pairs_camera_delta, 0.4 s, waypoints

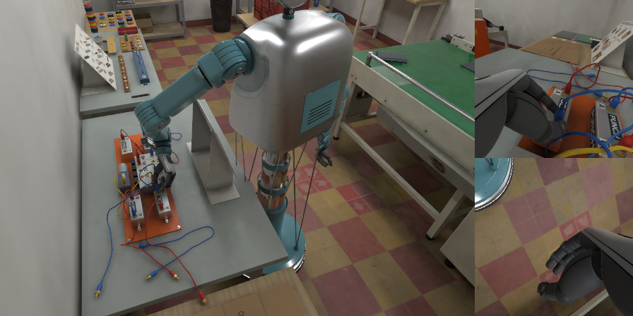R 503 35 1760, 59 79 18, -38 7 92, 25, tips 15 27 124, 21 67 125, 4 67 126. L -313 119 1244, -43 90 -5, -83 -38 41, 5, tips 15 -32 124, 16 -60 125, 6 -44 74. Base. Camera 1795, 2 -75 -67

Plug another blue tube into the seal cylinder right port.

R: position x=+0 y=+0 z=+0 grip=+1 thumb thumb_x=+0 thumb_y=+0 thumb_z=+0 index index_x=+0 index_y=+0 index_z=+0 middle middle_x=+0 middle_y=+0 middle_z=-1 | L: position x=+0 y=+1 z=+0 grip=-5 thumb thumb_x=+1 thumb_y=-14 thumb_z=-5 index index_x=+3 index_y=+15 index_z=-6 middle middle_x=+0 middle_y=+0 middle_z=-1 | base forward=+0 left=+0 turn_left=+0.0
